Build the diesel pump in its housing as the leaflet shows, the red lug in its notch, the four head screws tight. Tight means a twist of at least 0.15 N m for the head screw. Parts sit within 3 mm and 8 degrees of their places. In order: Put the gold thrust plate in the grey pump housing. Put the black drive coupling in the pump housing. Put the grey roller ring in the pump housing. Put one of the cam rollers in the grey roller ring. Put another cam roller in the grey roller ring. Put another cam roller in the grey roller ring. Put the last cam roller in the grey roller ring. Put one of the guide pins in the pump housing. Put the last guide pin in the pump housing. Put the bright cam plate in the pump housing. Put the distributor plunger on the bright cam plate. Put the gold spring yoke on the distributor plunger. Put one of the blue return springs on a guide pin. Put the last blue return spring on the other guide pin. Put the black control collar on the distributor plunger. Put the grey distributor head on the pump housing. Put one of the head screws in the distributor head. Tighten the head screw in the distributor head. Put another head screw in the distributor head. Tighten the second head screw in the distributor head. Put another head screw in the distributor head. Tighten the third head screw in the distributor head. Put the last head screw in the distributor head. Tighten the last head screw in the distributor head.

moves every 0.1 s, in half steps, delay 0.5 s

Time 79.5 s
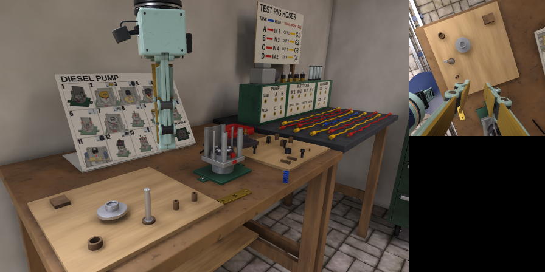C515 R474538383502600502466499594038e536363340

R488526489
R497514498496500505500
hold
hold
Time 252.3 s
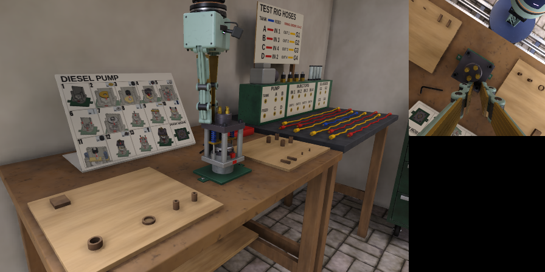C515 R500531421500600500462500408019e552363356

R481476424496500499540
R484492439496500499540
R489498457497500500540
R492500477497498500528
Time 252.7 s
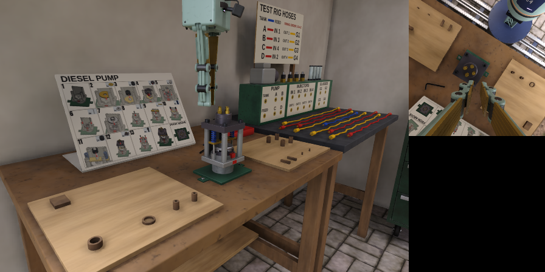C515 R499518416500600501462501408019e558358347

hold
hold
hold
hold
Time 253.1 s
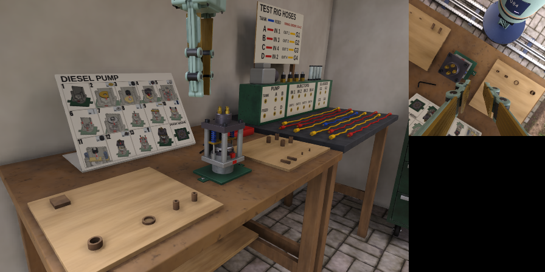C515 R495512402500600501462501408042e561354336

hold
hold
hold
hold
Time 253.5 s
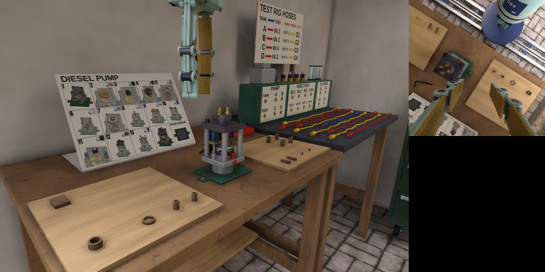C515 R494512399500600501462501407070e561354335

hold
hold
hold
hold
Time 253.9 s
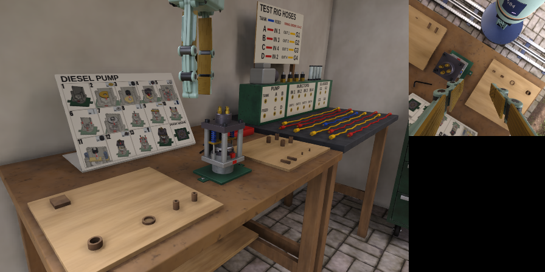C515 R494512399500600500462500407070e561354335

hold
hold
hold
hold
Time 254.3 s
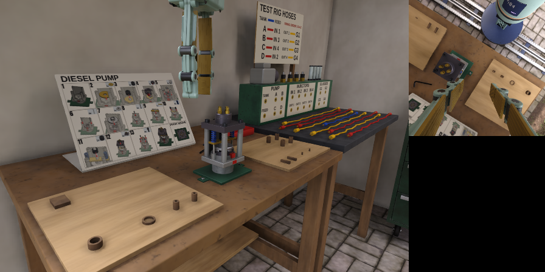C515 R494512399500600500462500407070e561354335

done
